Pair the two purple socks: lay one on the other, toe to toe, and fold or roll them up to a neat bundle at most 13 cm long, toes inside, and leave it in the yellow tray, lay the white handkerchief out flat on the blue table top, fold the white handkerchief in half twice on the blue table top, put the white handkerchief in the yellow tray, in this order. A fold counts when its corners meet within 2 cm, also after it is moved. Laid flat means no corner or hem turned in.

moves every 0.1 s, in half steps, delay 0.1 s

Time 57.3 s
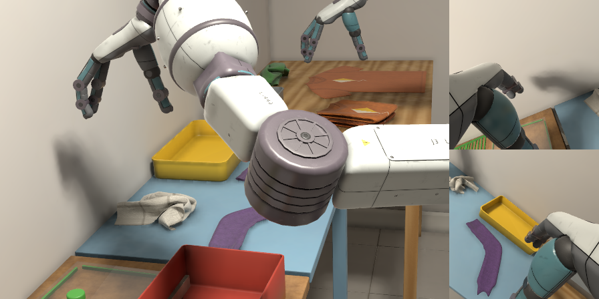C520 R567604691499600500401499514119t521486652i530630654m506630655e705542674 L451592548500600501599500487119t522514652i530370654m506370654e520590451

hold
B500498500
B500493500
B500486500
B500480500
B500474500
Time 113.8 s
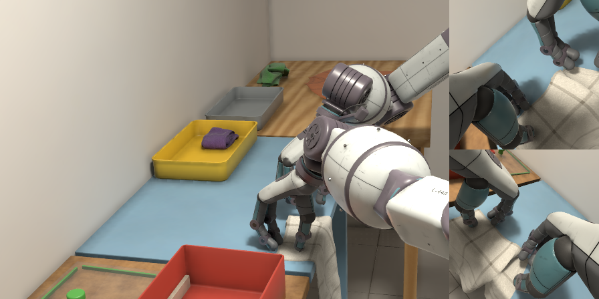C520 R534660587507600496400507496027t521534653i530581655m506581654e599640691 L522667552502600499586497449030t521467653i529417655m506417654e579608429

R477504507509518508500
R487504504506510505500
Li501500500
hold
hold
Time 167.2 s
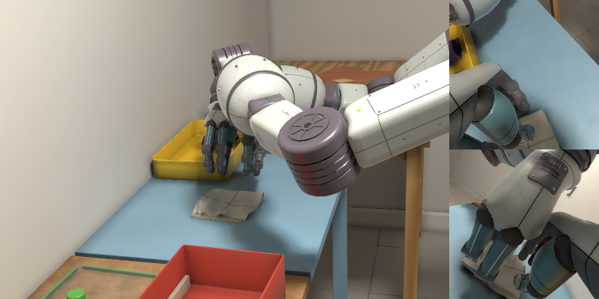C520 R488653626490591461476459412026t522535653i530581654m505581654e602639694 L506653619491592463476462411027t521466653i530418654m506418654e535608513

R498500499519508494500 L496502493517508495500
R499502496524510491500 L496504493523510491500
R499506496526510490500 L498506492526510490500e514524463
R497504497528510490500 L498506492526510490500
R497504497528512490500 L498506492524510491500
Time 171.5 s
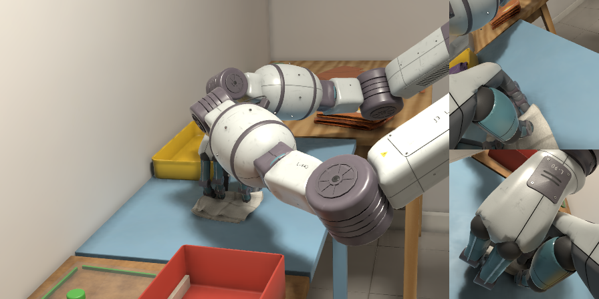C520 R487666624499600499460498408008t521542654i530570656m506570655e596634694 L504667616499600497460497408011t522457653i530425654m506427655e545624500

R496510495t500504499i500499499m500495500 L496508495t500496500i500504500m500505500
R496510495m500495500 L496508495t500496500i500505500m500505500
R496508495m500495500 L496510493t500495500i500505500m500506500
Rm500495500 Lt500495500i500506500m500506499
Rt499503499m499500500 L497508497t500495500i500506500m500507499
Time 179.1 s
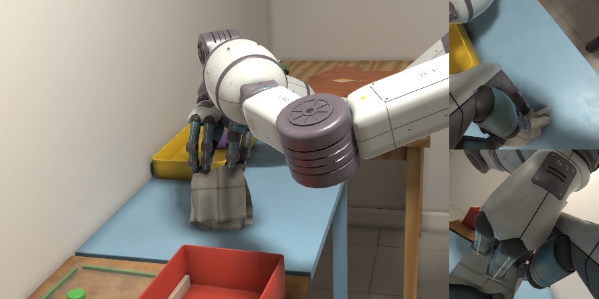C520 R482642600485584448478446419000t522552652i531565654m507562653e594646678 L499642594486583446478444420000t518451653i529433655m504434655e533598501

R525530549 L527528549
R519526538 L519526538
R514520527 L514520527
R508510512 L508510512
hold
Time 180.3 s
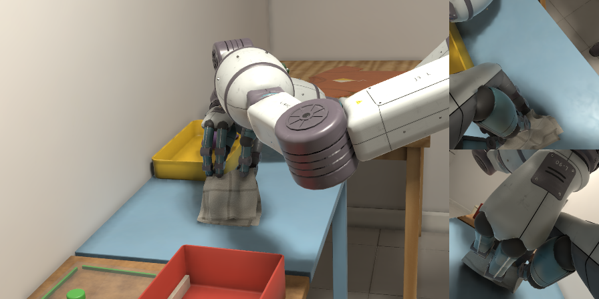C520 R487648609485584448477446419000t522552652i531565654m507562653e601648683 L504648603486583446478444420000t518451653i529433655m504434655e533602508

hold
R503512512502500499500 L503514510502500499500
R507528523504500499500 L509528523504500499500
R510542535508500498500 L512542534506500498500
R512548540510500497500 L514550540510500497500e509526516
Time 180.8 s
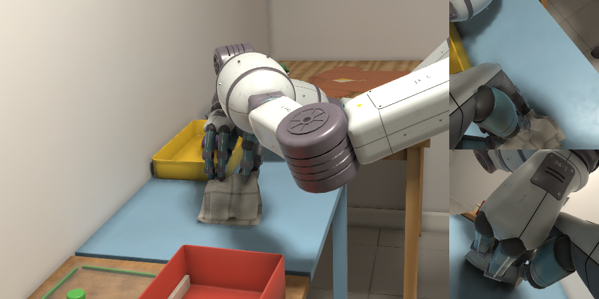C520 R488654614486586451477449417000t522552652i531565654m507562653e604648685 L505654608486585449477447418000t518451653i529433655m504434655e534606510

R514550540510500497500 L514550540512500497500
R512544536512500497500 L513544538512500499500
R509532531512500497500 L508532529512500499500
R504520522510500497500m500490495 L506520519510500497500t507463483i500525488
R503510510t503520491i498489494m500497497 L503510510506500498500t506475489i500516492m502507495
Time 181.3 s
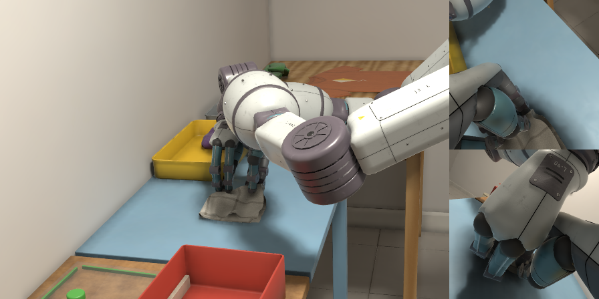C520 R491664623488590459476457413000t522552652i531565654m506562653e607647689 L508664617489590457476456414000t518451653i529433655m504434655e537612513

R500502500t501499498i498504499m500510500 L500502500t504496497i501499498m502494498
R499500496t500484501i499514501m500518501 Lt503512500i501488499m501486499
R498498494t500481502i499515501m500518501 L499498496t503516501i500486500m501486500
Rt500483502i500513501m500511501 L499498496t501517502i500487501
R499498496t500493501i500505500 L498498494t500507501i500495501m500497501
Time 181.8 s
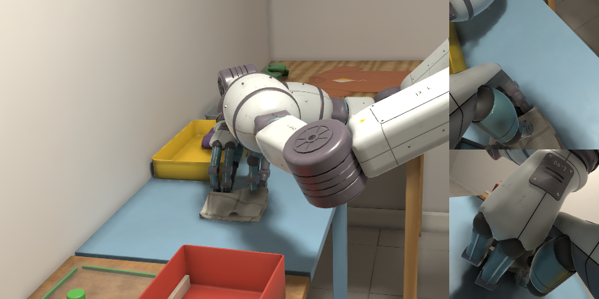C520 R491664622489591459476458413025t521536653i529581654m506581654e607647689 L508664617489590458476456413025t522464653i530419654m506419654e537613513

R498498494t500499501m500500501 L498498494t500501500
R499496496i500499500 L499496496i500501500m500501500
R501486502t500501500 L501488502
R503476510 L503476510
R504464515 L505462517
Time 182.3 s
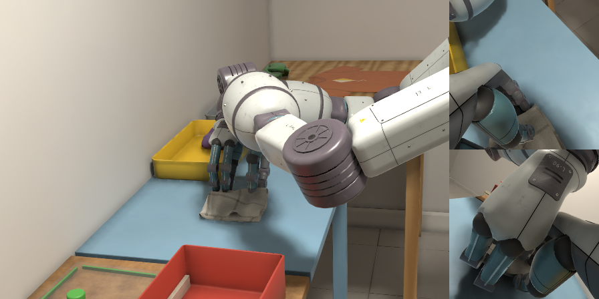C520 R491661622489591459476458413026t521535653i530582654m506581655e606646689 L508661617489590458476457413027t522466653i530419655m506419655e537612513

R506458519 L506456519
R504460515 L505460517
R503468512 L503470512
R502482506 L502484506
hold
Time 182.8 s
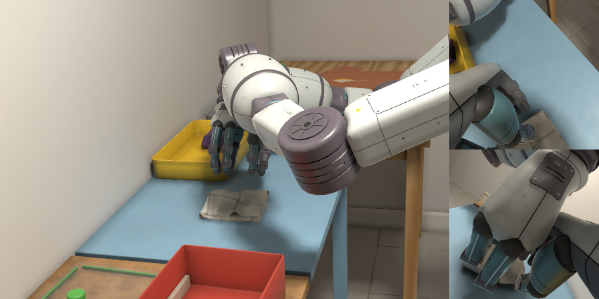C520 R492652626488591459476458413026t521535653i530582654m506581655e606643693 L509652621489590458476457413027t522466653i530419655m506419655e535608516

hold
hold
R498500499506500498500 L496504487506500498500t500502500i500498500m500498500
R496502495513498496500 L494508473513500496500t500505500i500495500m500495500
R495502491521498494500 L492514457521500494500t500508500i500492500m500491500
R494504487526500495500 L489516447525500493500t500510500i500490500m500490500e522530417
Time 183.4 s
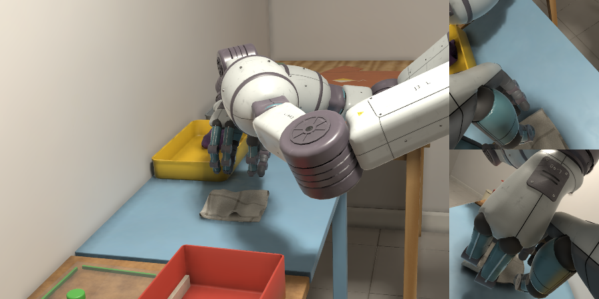C520 R492653626491593465475464410026t521535653i530581654m506581655e603640693 L509654617490593464475463411033t521469653i530415655m506416655e537612508

R494502485527500494500 L487520441527500492500t500511500i500489500m500489500e528532409
R494502485529498492500 L489520439529502492500t500510500i500490500m500490500
R494504487529498492500 L489522441529502492500
R495504489527500494500e464468498 L488520445527500492500
R495504491522500496500 L492516457521500492500
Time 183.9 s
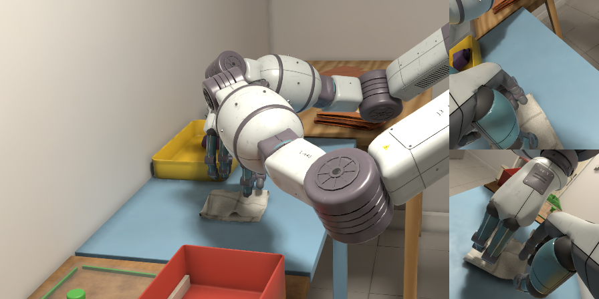C520 R490654623498600491475491404026t521535653i530581654m506581655e593633693 L506659602497599489473489404061t521482653i530401655m506401655e546621485

R496500495515500496500 L493512469515500496500
L496508485508500498500
R500500500502500499500
hold
R500500500 L500500500500500500500
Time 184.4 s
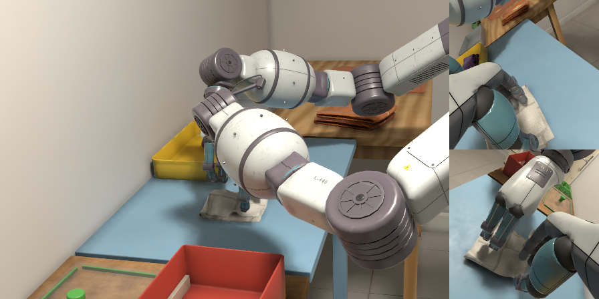C520 R490655623500600501474501403026t521535653i530581654m506581655e590630692 L505661597500600499473499404062t521483653i530401655m506400655e550624480

hold
hold
R499500498
R499502496
hold
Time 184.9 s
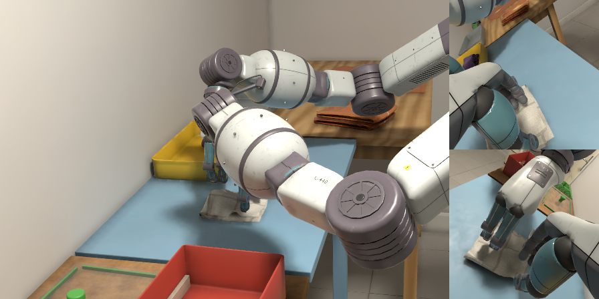C520 R490655622500600501474501403026t521535653i530581654m506581655e590631692 L505661597500600499473499404062t521483653i530401655m506400655e550624480

hold
hold
R500498500500498500500 L500508500t500502500i500498500m500498500
L500520500502500499500
R500500500 L500524500t500502500
L500516500
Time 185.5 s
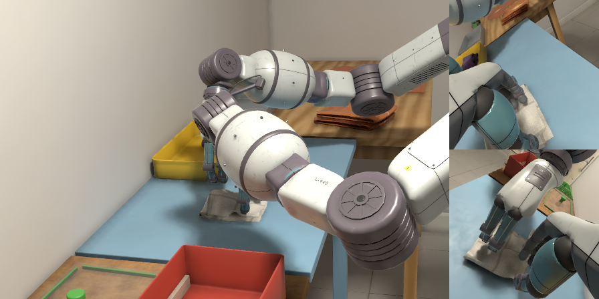C520 R490655622500600501475501403026t521535653i530581654m506581655e590631692 L504664597500600500473500404065t521484653i530399655m506399655e551625480

L502508499
L502506499
L500506500
L500506500
L500506500
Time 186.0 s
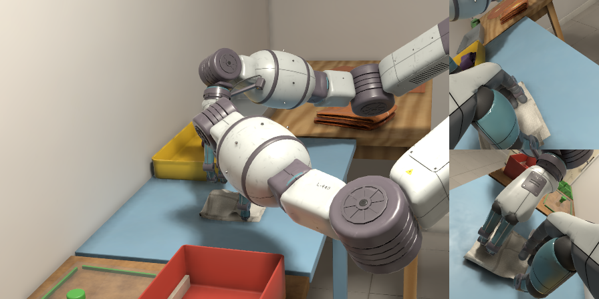C520 R490655622500600501475501403026t521535653i530581654m506581655e590630692 L505666597500600500473500404066t521485653i530399655m506399655e552626480

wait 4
L500502500
L500504500
hold
L500504500
hold
hold
L499504498t500499500
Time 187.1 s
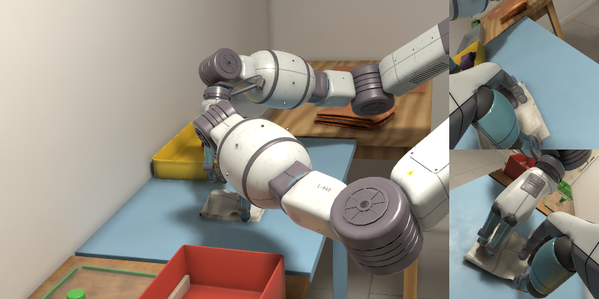C520 R490655622500600501475501403026t521535653i530581654m506581655e590631692 L505667597500600500473500404066t521485653i530399655m506399655e552627480

L499506496t500493500i500504500m500502500
L498504494t501482498i500511499m500506499
L498504492t502471495i500520497m500511498
L496506493t503466491i500524495m500514497
R500500500 L496504495t502477494i500518497m500512498
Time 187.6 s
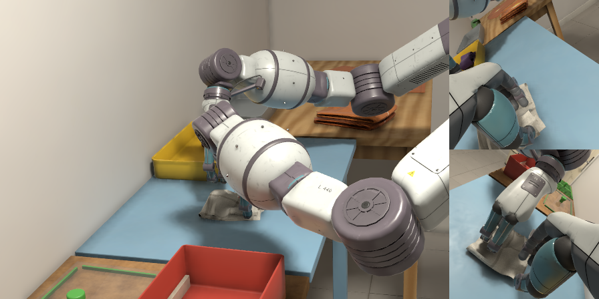C520 R490655622500600501475501403026t521535653i530581654m506581655e590631692 L504667596500600500473500404023t523457649i530418652m506409653e552627479

L499502496t500493499i500508500m500509500
Lt499506504i500500502
Lt498509504i500498501m500502501
Lt499508503i500497501m500502501
Lt499506502
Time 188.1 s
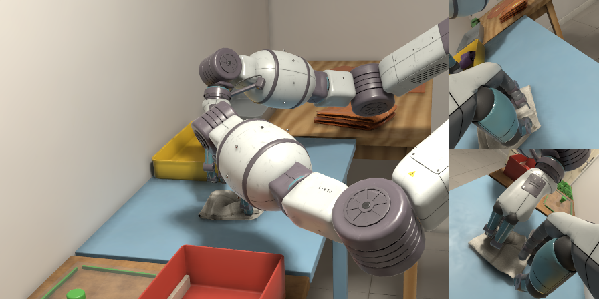C520 R490655622500600501475501403026t521535653i530581654m506581655e590631692 L504667595500600500473500404015t522456650i530424652m506418653e552626478

Lt499505502i500497502m500501501
L500502500t500504502i500497502
Lt500503501
Lm500501500
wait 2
Lt500502501i500497501m500500501
L499504498t500507501i500492501m500495501
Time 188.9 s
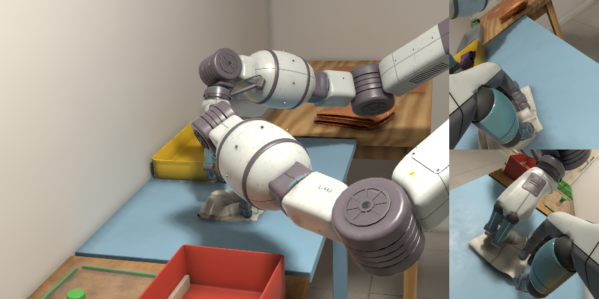C520 R490655622500600501475501403026t521535653i530581654m506581655e590631692 L504667595500600500473500404020t522462653i530423653m506419654e552626478

Lt500514501i500485502m500488501
L499504496t500516500i500483501m500486500
Lt500514500i500485501m500488500
L499506498t500507500i500488500m500492500
L499506498t500502500m500495500
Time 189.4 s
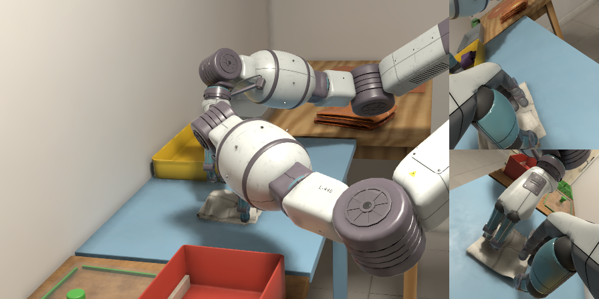C520 R490655622500600501475501403026t521535653i530581654m506581655e590631692 L504667594500600500473500404055t521480653i529406655m506404655e552626478

L499506496i501494500
Lm500499500
L499504498
Lt500497500i500499500
Lt500492499i500504500m500502500
Lt501488498i500508499m500504499
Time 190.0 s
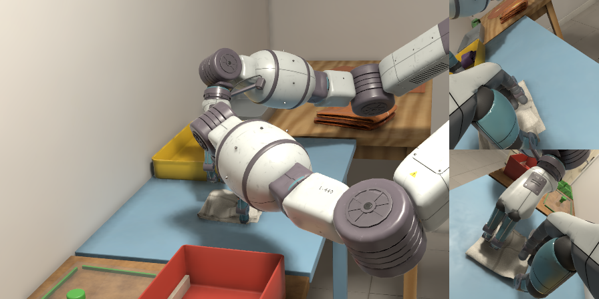C520 R490655622500600501475501403026t521535653i530581654m506581655e590631692 L504667594500600501473501404055t521477653i530402654m506402654e553626477

Lt501488498i500509499m500505499
Lm500504499
Lt500498500i500503500m500503500
Lt499502501
hold
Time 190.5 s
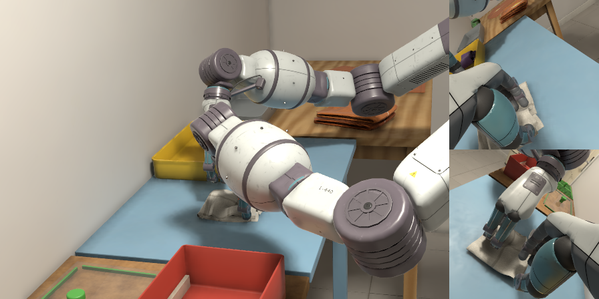C520 R490655622500600501475501403026t521535653i530581654m506581655e590631692 L504667594500600500473500404037t522466651i530410653m506407653e552626477

Li500501501
Lt500502501i500500501
Lm500501501
L500496500
L501484502
L501468510t500492498i500506499m500504499
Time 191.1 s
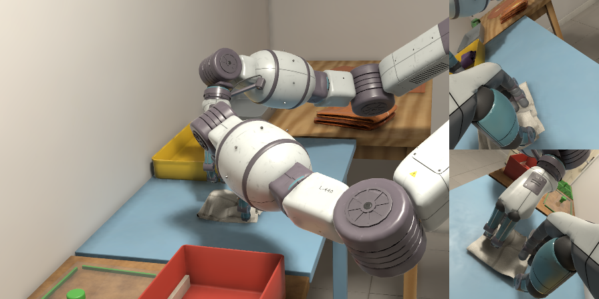C520 R490655622500600501475501403026t521535653i530581654m506581655e590631692 L504666594500600500473500404040t522470653i530410655m506409654e552626477

L503458524t501481495i500513497m500507498
L505466524t502474492i500518496m500510497
Lt499508502i500498501m500501501
L501498502502500499500i500493503m500499502
Lm500498502
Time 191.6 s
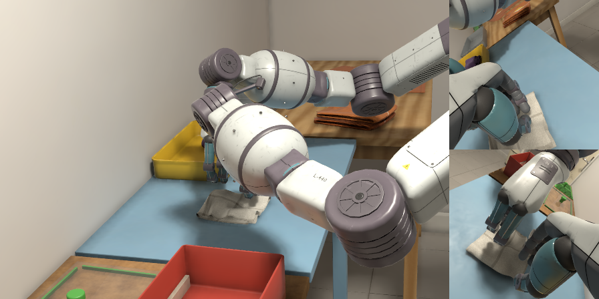C520 R490655622500600501475501403026t521535653i530581654m506581655e590631692 L504659598500600500473500404019t522457650i530420653m506416653e550624480

hold
hold
R501508498500504500500 L505500517500502500500t501497500i500502500m500501500
R503514495500506500500 L511500537t501496500i500504500m500504500
R505518494500508500500 L516498554498504501500t501493499i500504499m500502499
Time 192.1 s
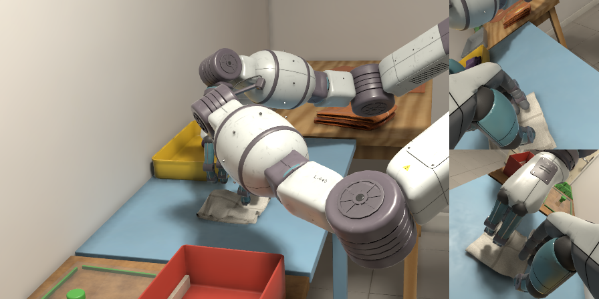C520 R490656622500600501473501404026t521535653i530581654m506581655e591631692 L505659600500600501472501404032t521468653i530416655m506415654e549624483

R503518497500508500500 L518498561t500499500i500502500m500501500
L516500556498504501500t500499500i500502500m500501500
R502502499 L512500542t500494499i500506499m500503500
L507498523501502502500t500501500i500500499m500499500
R499500498 Li500498500m500501500
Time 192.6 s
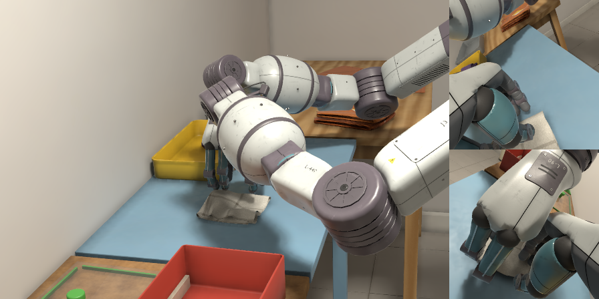C520 R491659621500600501469501405026t521535653i530581654m506581655e592633692 L509659614500600499469499405021t522462652i530423654m506419654e546625493

hold
hold
hold
hold
R501500502 Lm500499500
hold
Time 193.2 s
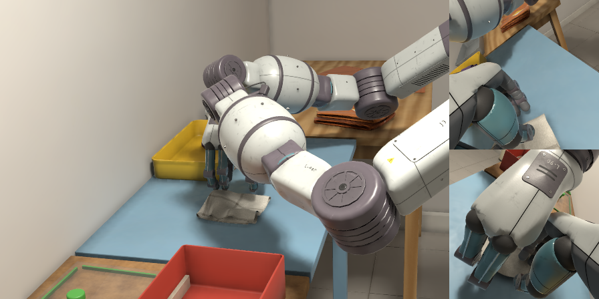C520 R490658621500600501470501405026t521535653i530581654m506581655e592633692 L509659614499600500469500405026t521465653i530419654m506419654e546625493

hold
hold
R500508500t500498500i500502500m500502499 L500508500t500502500i500498500m500498500
R500522500 L500520500
R500532500m500502500 L500530500i500498500
R500534500 L501534502
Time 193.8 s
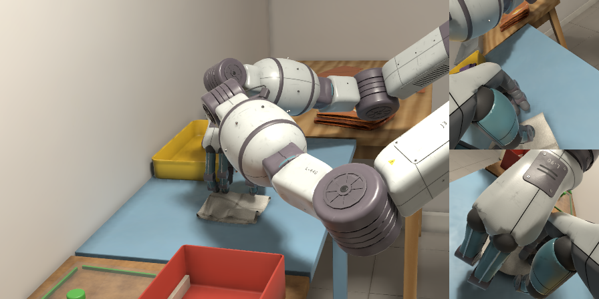C520 R490662621500600501470501405030t521533653i530583654m506583654e593634691 L509662614499600500469499405030t521467653i530417654m506417654e547626493

R500526500 L501528502
R500516500 L500516500
R500508500 L499508498
R502508499 L500508500
R500508500 L500506500
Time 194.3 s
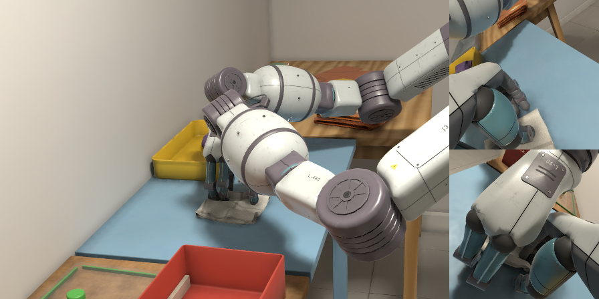C520 R490666621500600501470500405030t521533653i530583654m506583654e594635691 L509667614499600500469500405030t521467653i530417654m506416654e549628494

Ri500500501 L500504500
hold
Lt500500501
hold
Ri501501500
Rm499501501 L498506501
L498508501t501501500
R501508502m499502501
Ri500501500m500502501
R500508500
hold
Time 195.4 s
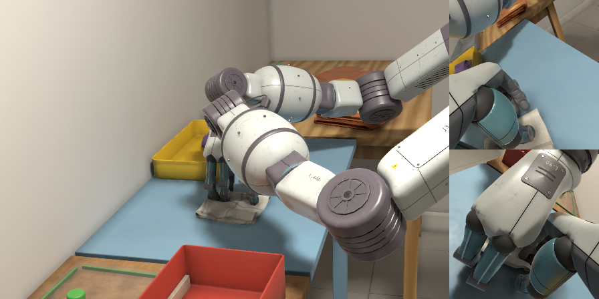C520 R490666621500600500470500405030t521533653i530583654m505583654e594636691 L509667614499600499469499405030t521467653i530417654m506416654e548628494

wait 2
R501508502499500498500 L500508500499500498500
R501508502498500499500t500502500i500499500m500500501 L500508500498500501500t500499500i500501500m500501500
R499508498t500505500i500496500m500496500 L498508499498500501500t500495500i500504500m500504500
R501508496500500500500m500496500 L494506495
R500508494t500504500i500496500m500496500 L494508493t500495500i500505500m500505500
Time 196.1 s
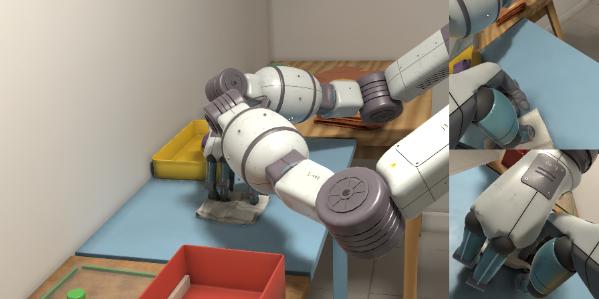C520 R491667620499600499470498405023t521537653i530580654m505580654e595636691 L509667614499600498469498405025t521465653i530419655m506420654e548628494

R499508496t500504500i500496500m500496501 L496508493t500495500i500505500m500505500
R499508496t500504500i500496500m500497501 L496506495t500496500i500505500
R499508496t500504500i500496500m500497501 L496508495t500496500i500505500m500505500
R498508494t500504500i500496500m500496500 L496508495t500496500i500505500m500505500
R498508494t500504500i500496500m500496500 L496508495t500496500i500505500m500505500
